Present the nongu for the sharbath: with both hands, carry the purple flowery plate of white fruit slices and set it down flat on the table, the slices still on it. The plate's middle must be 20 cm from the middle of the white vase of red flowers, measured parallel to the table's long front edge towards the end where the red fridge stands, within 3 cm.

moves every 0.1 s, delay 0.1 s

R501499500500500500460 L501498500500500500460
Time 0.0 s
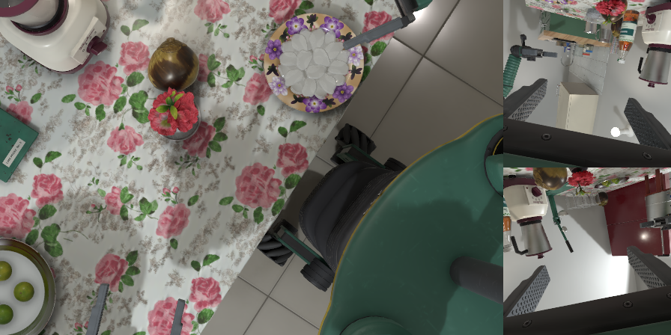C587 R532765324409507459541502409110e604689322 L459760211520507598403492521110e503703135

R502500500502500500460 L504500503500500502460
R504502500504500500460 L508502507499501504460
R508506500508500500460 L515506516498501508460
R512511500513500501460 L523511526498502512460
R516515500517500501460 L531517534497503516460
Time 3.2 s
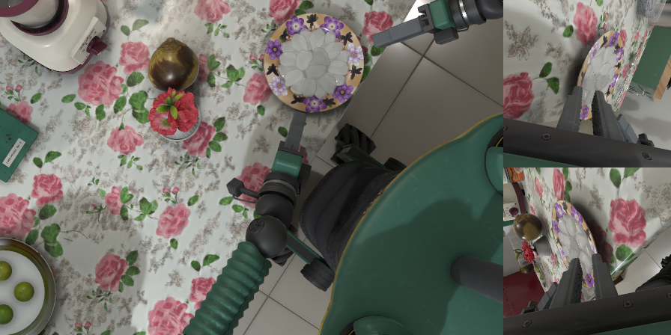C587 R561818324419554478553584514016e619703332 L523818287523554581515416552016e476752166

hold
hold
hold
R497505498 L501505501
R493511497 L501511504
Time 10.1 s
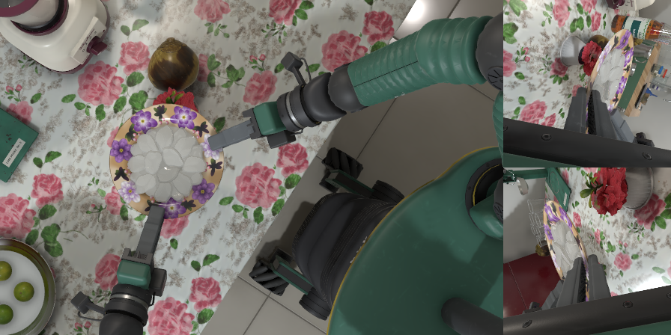C587 R485785272420554473551584517007e576679289 L461785243517554583509416553006e489699140

R491499492 L490500495
R481499486 L480500489
R472500481 L471500484
R464501476 L463501479
R459503474 L458504477
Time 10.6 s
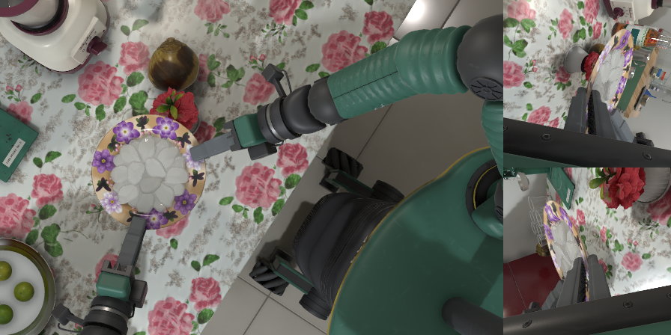C587 R475785266420554473551584518007e571680287 L451785237517554583509416553006e488701140

R460512475 L460513477
R465522478 L465524480
R477535485e466534503 L476536487
R488545491 L487546494
R497551497 L496551499
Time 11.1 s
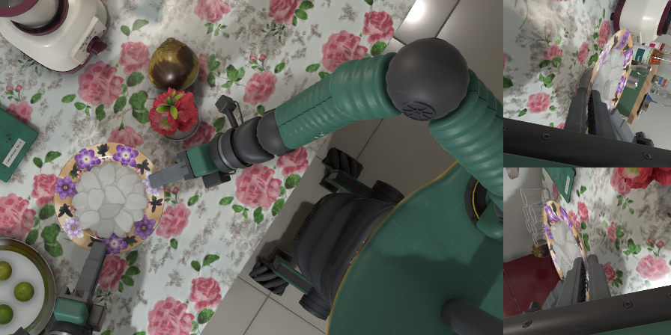C587 R457797255421554473551584518007e554691284 L433797226517553583509415553006e481714141

R500551498 L500551501
R502546499e480540506 L501546502
R502539499 L501540502
R502531499 L502532502
R502525499 L502526501
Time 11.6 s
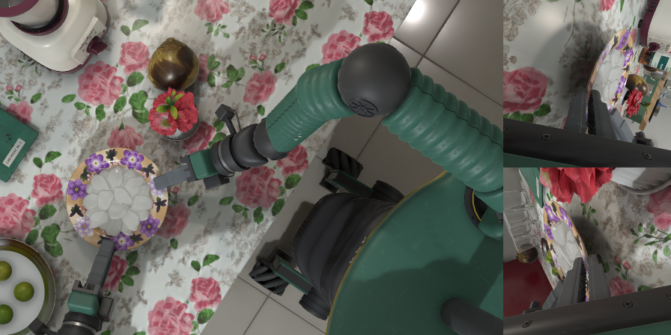C587 R456820255420554472551584517007e542711287 L432820226517553583509415553006e476733143

R502517499 L502518502
R502510499 L502511502
R502504499 L501505502
hold
hold
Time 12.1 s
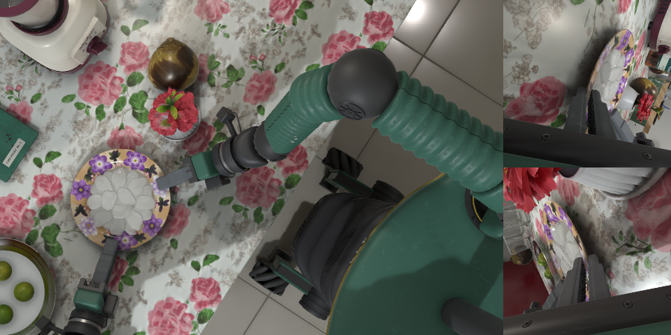C587 R456827255420554472551584518007e539718287 L432827225516553583509415552006e476739144

hold
R502501499500499499510 L501501502498499501510
R502501499500499499508 L501501502498499501508
hold
hold
R502498502 L501498499
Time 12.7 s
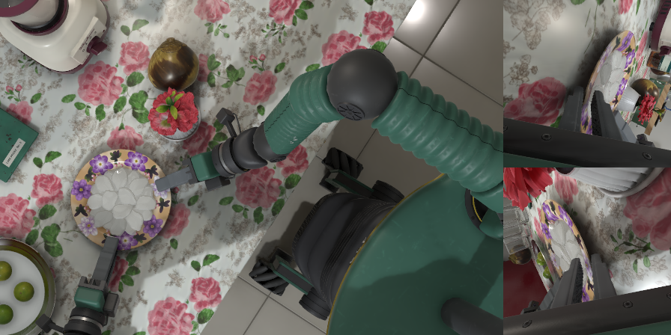C587 R456827254421554472551584518015e539718286 L432827226516554582510416554014e476739145

R504496502 L501496496
R508493503 L500493493
R513488504 L500487489
R517481505 L499480485
R517471506 L498470483
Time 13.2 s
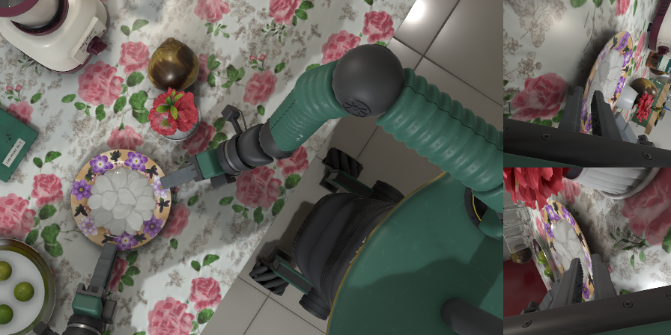C587 R460824256421554472551584518015e540715287 L432824222515555582510416554014e476737143

R515463505e519468504 L499463486
R510458503 L499458491
R506461502500499500500 L501460496
R503471501 L501470499
R501482500 L501482500
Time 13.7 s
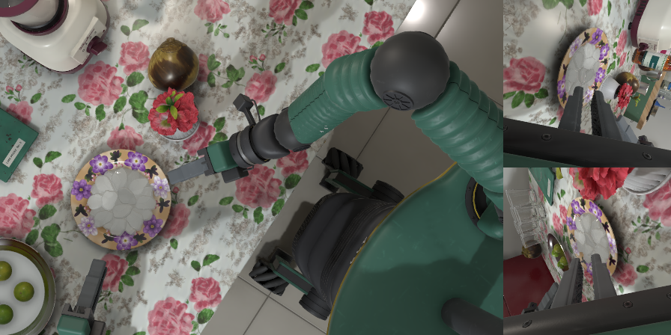C587 R465805258421555472551584519015e550698287 L431806217515555582510417554014e479723138

R500491500 L501491501
hold
hold
hold
hold
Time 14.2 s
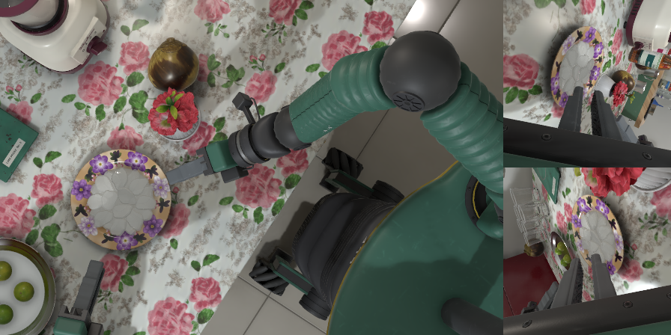C587 R465802258421555471551584519015e552695287 L431803217515555582510416554014e480720138

hold
hold
hold
hold
hold
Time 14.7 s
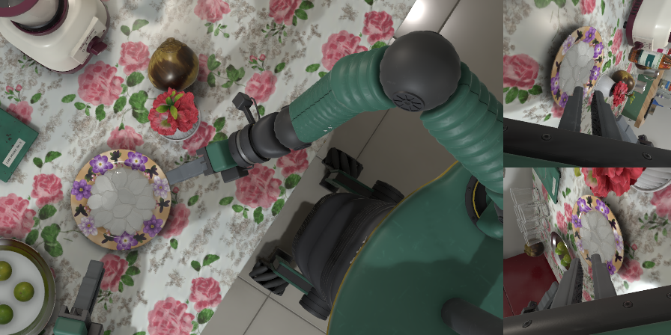C587 R465803258421555471551584519015e552695287 L431803217515555582510416554014e480720138

done
